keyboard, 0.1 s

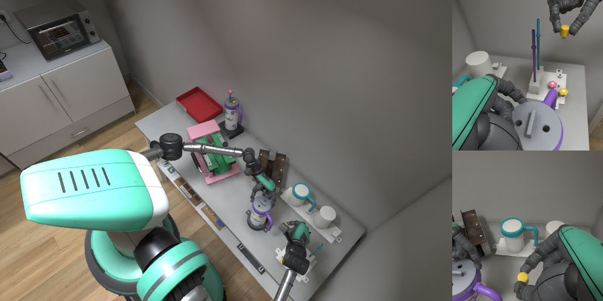R 242 978 350, -31 79 53, 87 0 50, 4, tips 15 33 124, 16 58 125, 7 45 63, -10 42 56, -22 42 51. L 167 1049 478, -16 85 -50, -95 -1 30, 49, tips 15 -4 124, 15 -91 125, 6 -45 63, -10 -43 56, -22 -42 51. Base. Camera 1265, 1 81 59, 100 -1 0

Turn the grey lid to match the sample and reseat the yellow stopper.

R> x3 L> d1 e1 x15
